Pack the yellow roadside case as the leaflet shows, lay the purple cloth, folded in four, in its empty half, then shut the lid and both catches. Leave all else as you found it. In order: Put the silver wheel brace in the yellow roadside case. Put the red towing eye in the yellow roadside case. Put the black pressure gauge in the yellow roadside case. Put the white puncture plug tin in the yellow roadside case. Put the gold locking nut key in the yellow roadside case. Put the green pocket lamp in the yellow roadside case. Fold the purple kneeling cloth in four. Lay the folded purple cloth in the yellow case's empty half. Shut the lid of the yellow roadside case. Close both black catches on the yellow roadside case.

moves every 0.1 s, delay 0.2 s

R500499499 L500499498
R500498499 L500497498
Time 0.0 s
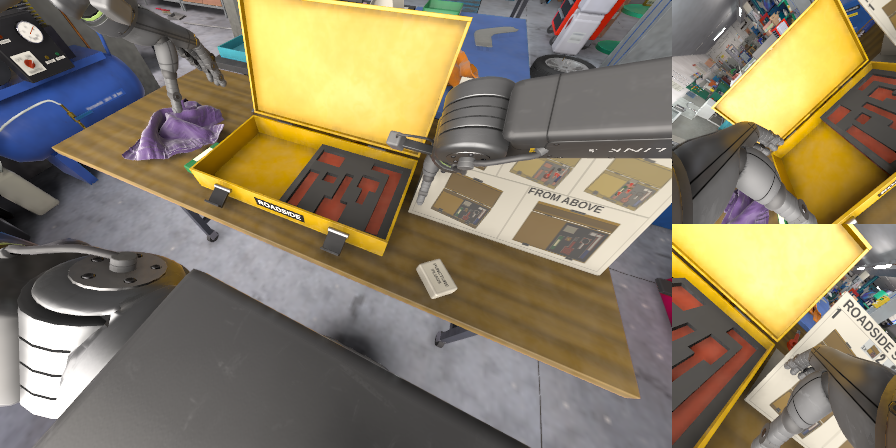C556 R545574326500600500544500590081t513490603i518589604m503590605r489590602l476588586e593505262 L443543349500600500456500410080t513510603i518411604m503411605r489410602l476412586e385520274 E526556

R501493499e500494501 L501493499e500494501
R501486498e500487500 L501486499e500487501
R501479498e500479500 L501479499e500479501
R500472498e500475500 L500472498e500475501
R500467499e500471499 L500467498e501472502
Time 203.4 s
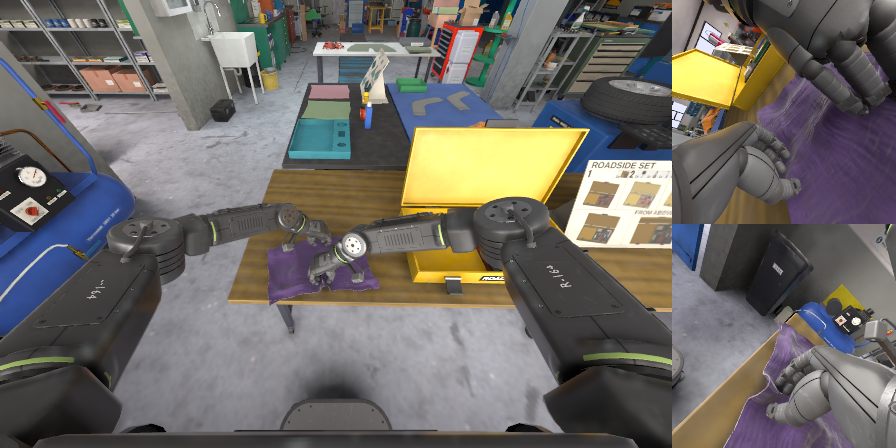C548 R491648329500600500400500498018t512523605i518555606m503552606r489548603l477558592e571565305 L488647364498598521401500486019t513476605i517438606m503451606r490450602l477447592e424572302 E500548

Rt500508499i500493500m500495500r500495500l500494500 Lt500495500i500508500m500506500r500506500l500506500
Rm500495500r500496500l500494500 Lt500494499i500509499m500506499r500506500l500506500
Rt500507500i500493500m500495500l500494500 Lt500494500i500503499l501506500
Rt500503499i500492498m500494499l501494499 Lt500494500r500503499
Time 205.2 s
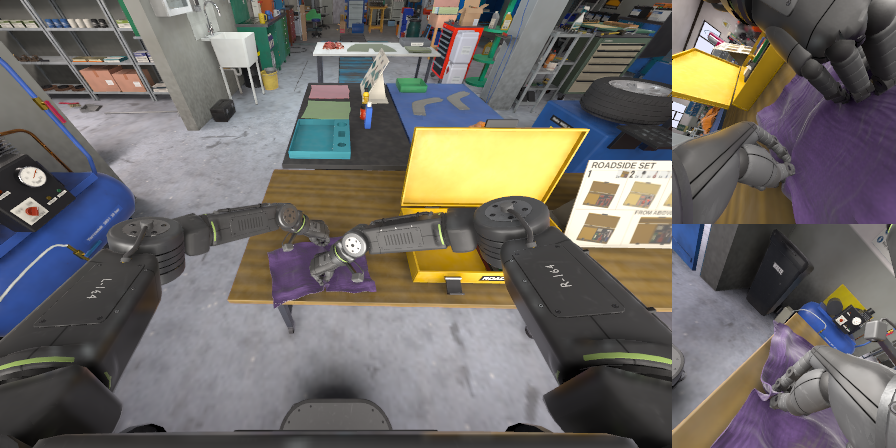C548 R491647329500600501400500498000t513532606i520542605m503542606r489539603l477540592e571565305 L488647364497598521401500486000t515459603i517447605m502462606r490461602l477459592e424572302 E500548

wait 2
R500501499m502493497
Ri494491496
L500501499
Ri495490496
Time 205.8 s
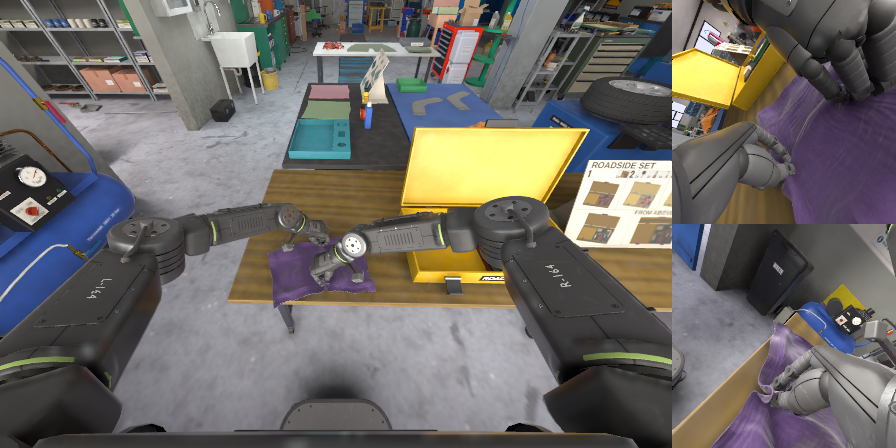C548 R491647329500600501400500498000t512533606i522541605m502542606r489539603l477540592e571565305 L488647364497598521401500486000t515459603i517447605m502462606r490461602l477459592e424572302 E500548

Ri498488495
hold
Rt504524491
hold
R501501498
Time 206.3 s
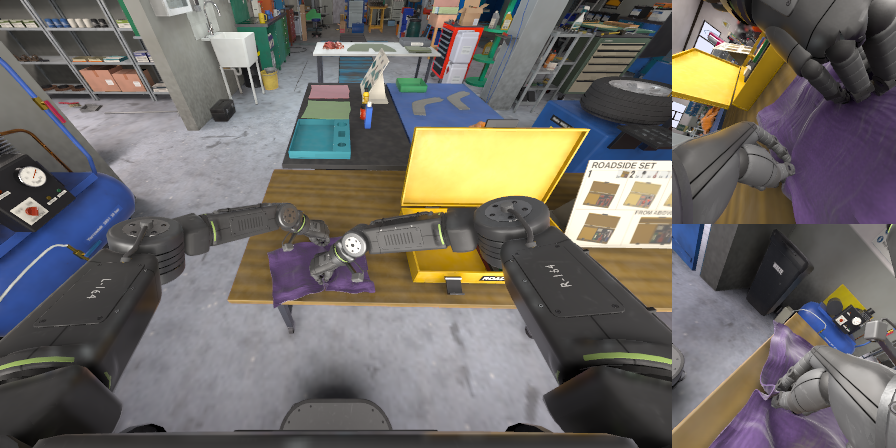C548 R491647329500600501400500498000t511533606i518543606m503542606r489539603l477540592e571564305 L488647364497598521401500486000t515459603i517447605m502462606r490461602l477459592e424572302 E500548

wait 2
R501493498 L500493499
R500484498 L500484499
R500470499e505479502 L499470499e491479503
R499458499e506471503 L498459499e488471502
R494450500500501500500e503466502 L495452499e486469502
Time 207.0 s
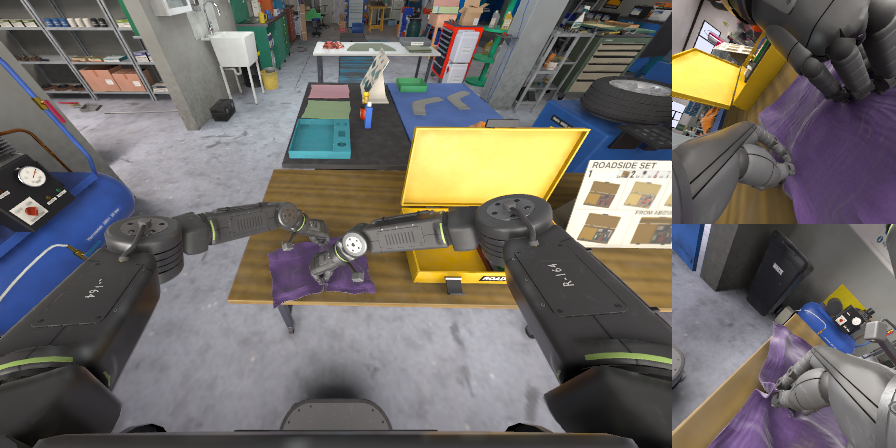C548 R491646329500600500400500498000t512534606i518543606m503542606r489539603l477540592e572563305 L488646364497598520401500486000t515459603i517447605m502463605r490461602l477459592e424570302 E500548

R487447502501502500500e498465505 L491448502501501500500e485471499
R476446506501503500500e486464506 L481446506501502500500e482474497
R467444509502504500500 L473443509501503500500e480475494
R460443511503505500500 L466442511501504500500e481477494
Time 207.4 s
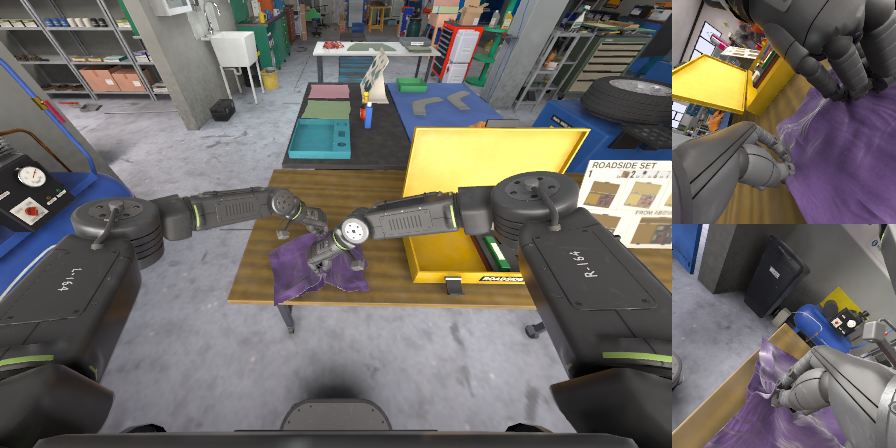C548 R490631329500600501400500499000t512534606i518543606m503542606r489538603l477540592e573552306 L486632364497598521401500486000t515459603i517447605m502463605r490461602l477459592e419561302 E500548

R457443511503505500500 L464442512501504500500
R458446511503505500500 L464444512501504500500
R462449510503505500500 L467448511501503500500
R470459508503504501500 L474458509501503500500
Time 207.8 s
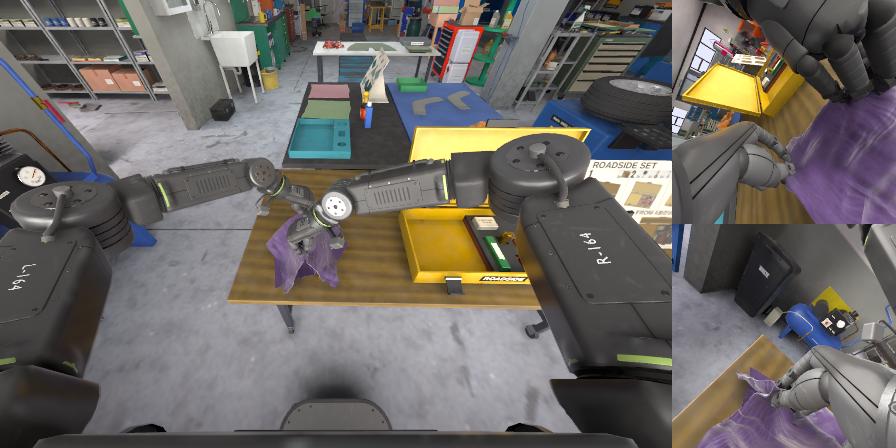C548 R478613333500600503400500504000t512534606i518543606m503542606r489538603l477540592e565540307 L477613368498597522401500490000t515458603i517447605m503463605r490461602l477459592e412552300 E500548

R478469505502503501500 L481469507501502500500
R488482503502502501500 L490481503
R495491501 L496490501
hold
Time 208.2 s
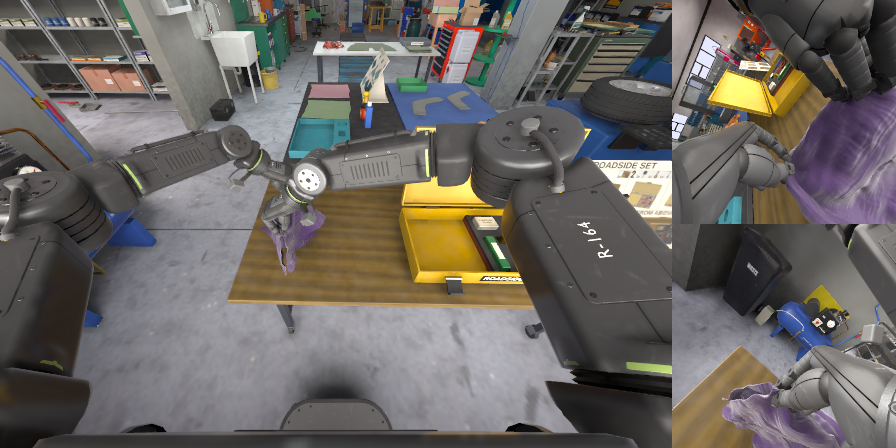C548 R467599337501600506400500508000t512534606i518543606m503542606r489538603l477540592e556533307 L467599371499597524400500493000t515458603i517447605m503463605r490461602l477459592e408548298 E500548

hold
hold
hold
hold
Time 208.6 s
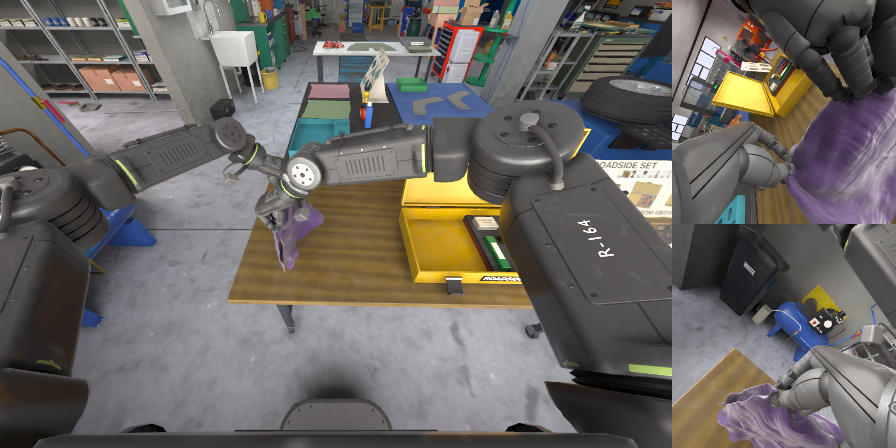C548 R466597337500600507400500509000t512534606i518543606m503542606r489538603l477540592e555532307 L466597372499597524400500494000t515458603i517447605m503463605r490461602l477459592e408547298 E500548

hold
L502500498
hold
hold
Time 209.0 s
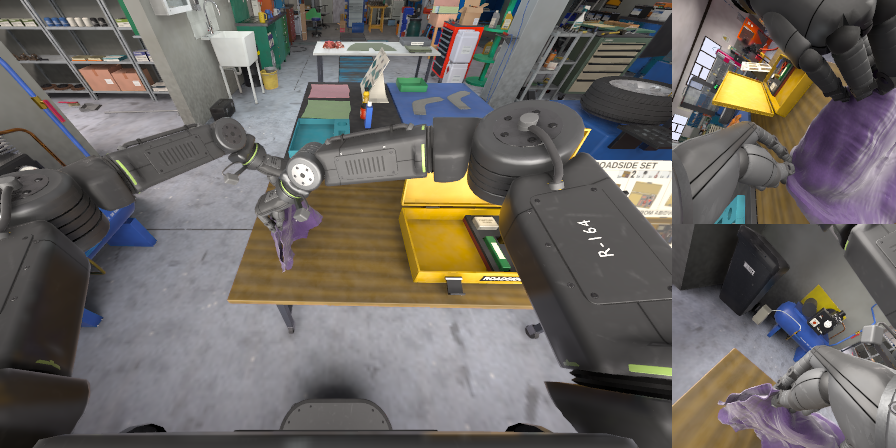C548 R466597337500600507400500509000t512534606i518543606m503542606r489538603l477540592e555532307 L466597372499597524400500494000t515458603i517447605m503463605r490461602l477459592e408547298 E500548

hold
hold
hold
hold
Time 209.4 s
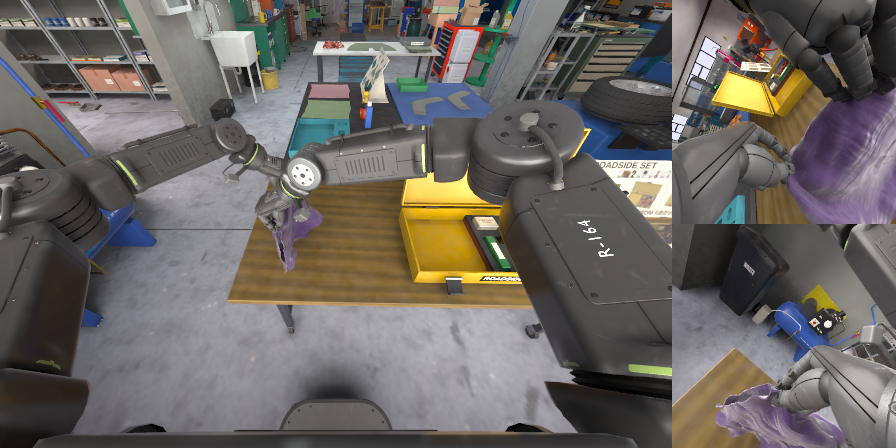C548 R466597337500600507400500509000t512534606i518543606m503542606r489538603l477540592e555532307 L466597372499597524400500494000t515458603i517447605m503463605r490461602l477459592e408547298 E500548

hold
hold
hold
hold
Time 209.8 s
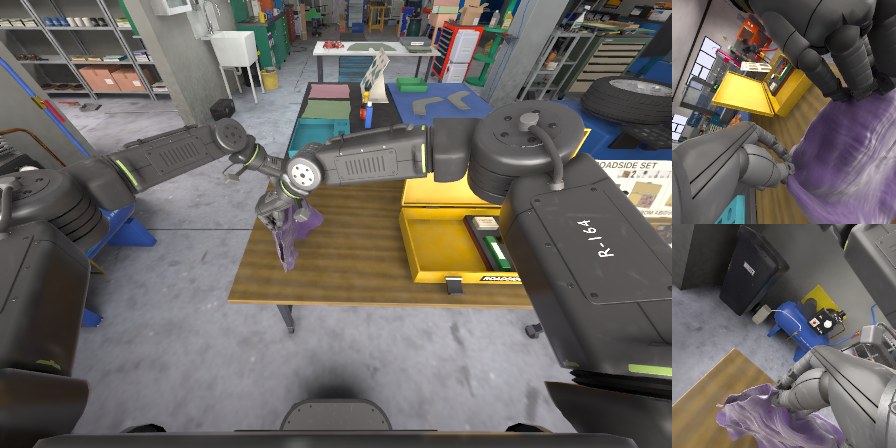C548 R466597337500600507400500509000t512534606i518543606m503542606r489538603l477540592e555532307 L466597372499597524400500494000t515458603i517447605m503463605r490461602l477459592e408547298 E500548

hold
hold
R501491499500501500500 L503490499500501500500
R500481500500503500500e498488497 L506480499500503500500e505490505
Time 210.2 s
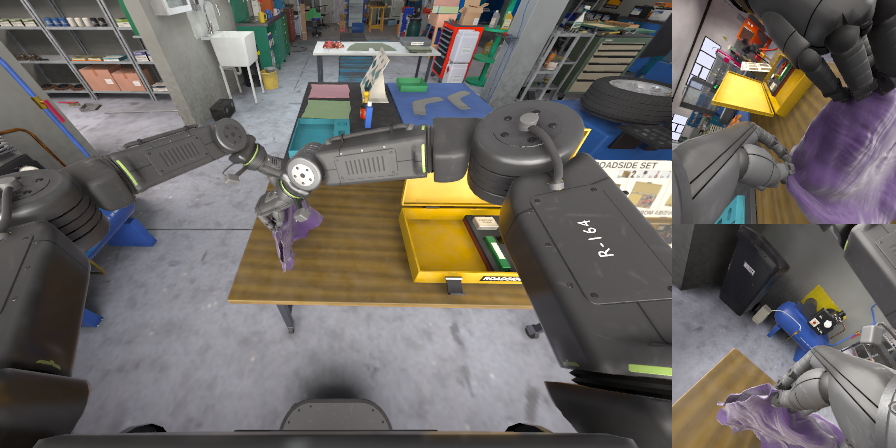C548 R466597337500600507400500509000t512534606i518543606m503542606r489538603l477540592e555532307 L466597372499597524400500494000t515458603i517447605m503463605r490461602l477459592e408547298 E500548

R499464502500506500500e497477494 L511463499500506500500e510483505
R497449503500508500500e496470492 L515449498500508500500e516477506
R497437503500509500500e494467490 L519437498501510500500
R496431504500510500500e494467488 L520431499500510500500
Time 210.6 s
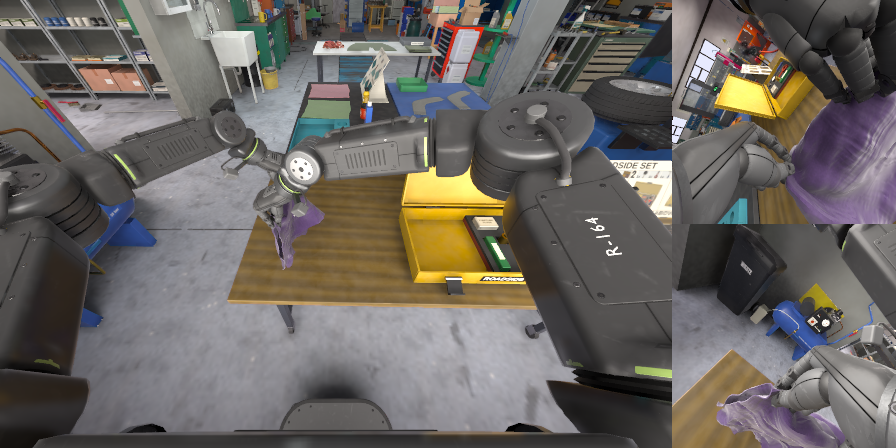C548 R465592337500600507401500512000t512534606i518543606m503542606r489538603l477540592e555528306 L467592372499597524400500496000t515458603i517447605m503463605r490461602l477459592e409544298 E500548

R496431504500510500500e493468487 L520430499500510500500
R496434504500510500500e491472487 L519434499500510500500
R497446503500509500500e491478489 L516445499500508500500
R498459502500507500500e493485492 L512460499500506500500
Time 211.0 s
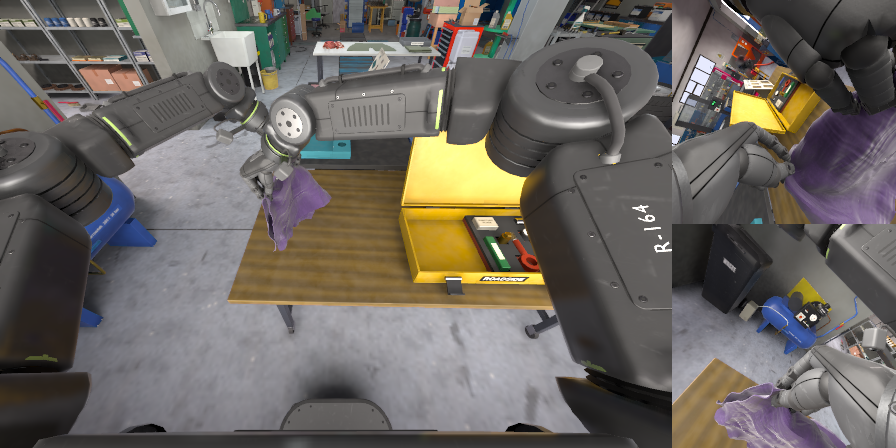C548 R464571339502600507403500523000t512534606i518543606m503542606r489538603l477540592e553517302 L473571372502597524400500507000t515458603i517447605m503463605r490461602l477459592e415535301 E500548

R499476501e495492495 L508476498500504500500
hold
R500496499
L501498499
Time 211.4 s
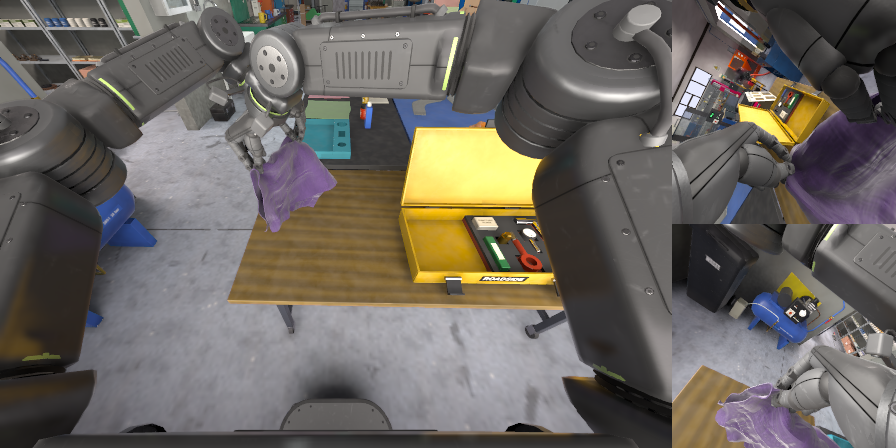C548 R463557341502600506405500531000t512534606i518543606m503542606r489538603l477540592e551510299 L477557372504597523401501515000t515458603i517447605m503463605r490461602l477459592e423529303 E500548

hold
hold
hold
hold
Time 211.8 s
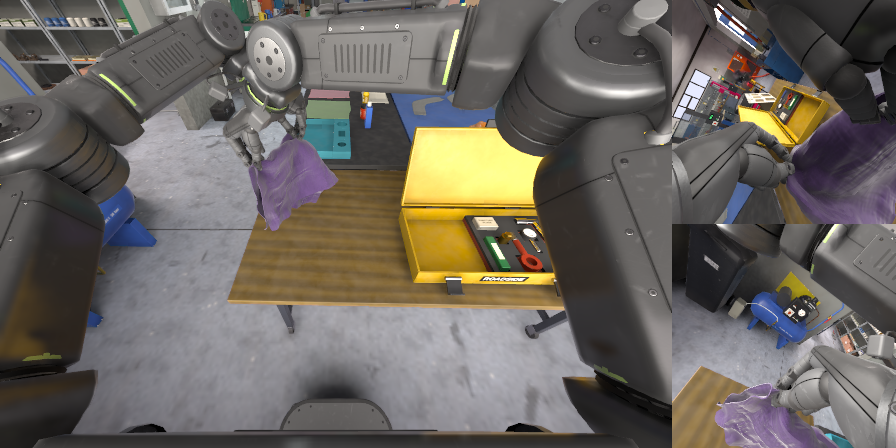C548 R462556341502600506405500531000t512534606i518544606m503542606r489538603l477540592e551510298 L478556372504597523401501516000t515458603i517447605m503463605r490461602l477459592e424529302 E500548

hold
hold
hold
hold
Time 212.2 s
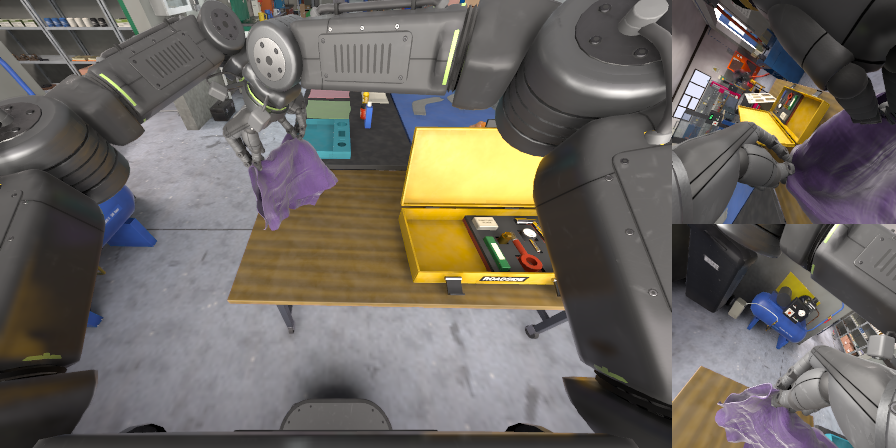C548 R462556341502600506405500531000t512534606i518544606m503542606r489538603l477540592e551510298 L478556372504597524401500516000t515458603i517447605m503463605r490461602l477459592e424529303 E500548

hold
hold
hold
hold
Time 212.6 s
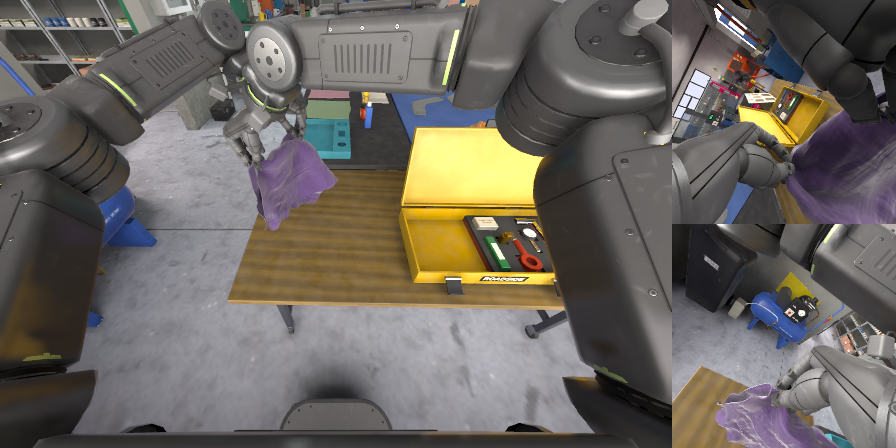C548 R462556341502600506405500531000t512534606i518544606m503542606r489538603l477540592e551510298 L478556372504597524401500516000t515458603i517447605m503463605r490461602l477459592e424529303 E500548

hold
hold
hold
R501497498 L501497498
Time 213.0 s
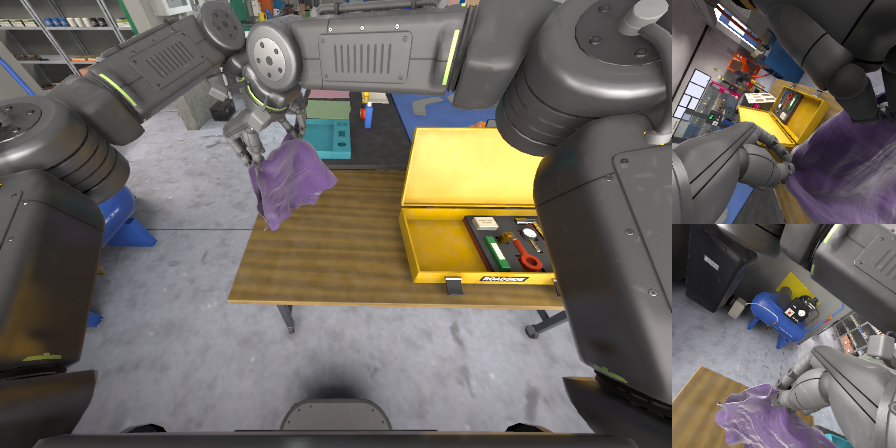C548 R462556341502600506405500531000t512534606i518544606m503542606r489538603l477540592e551510298 L478556372504597524401500516000t515458603i517447605m503463605r490461602l477459592e424529303 E500548

R501495498 L501495498t499494497i500506498m501499499r499496501l498496501
R501494499 L501493498t498512501i500495500m499485501r499486502l497487502
R501493499 L501493498t498529502i500485500m500470501r498471501l499473501
R501493499 L501493498t497534502i500483500m500472500r499474500l501477499
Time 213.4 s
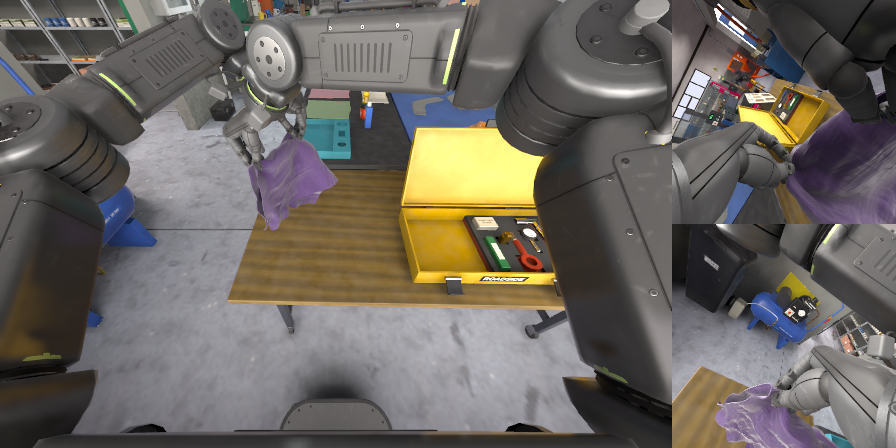C548 R462555341502600506405500531000t512534606i518544606m503542606r489538603l477540592e551509298 L478555372504597524401501516000t515458603i518447605m503463605r489460602l477458592e424528302 E500548

R502493498 L501493498m502483499r501484498l502485498
R502493498 L501493498t499511499m501492499r502494499l502493498
R502493498 L501493498t500503500l501495499
R501493499 L501494498e506494500
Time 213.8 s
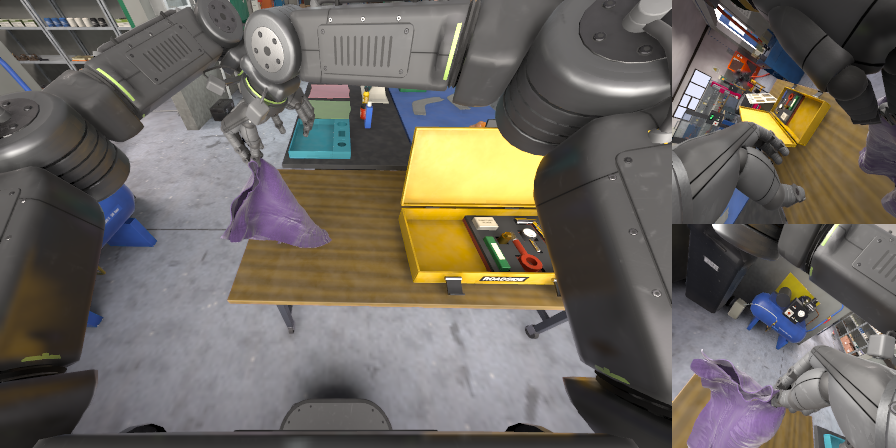C548 R462553341502600506405500531000t512534606i518543606m503542606r489538603l477540592e550509298 L477553372504597523401500516044t513489605i518431605m503433605r488431603l476432593e425528302 E500548

R502493499 L500494498t500493500i500503500m500503500r500503500l500502500e505493499
R507492500500503502500 L494495499500497499500t500494500i500506500m500505500r500505500l500504500
R515490500499507504500 L486497500499493497500t500495500m500505500r500505500l500504500
R528486502497514507500 L472499501498487495500t500496500i500505500m500505500r500505500l500504500
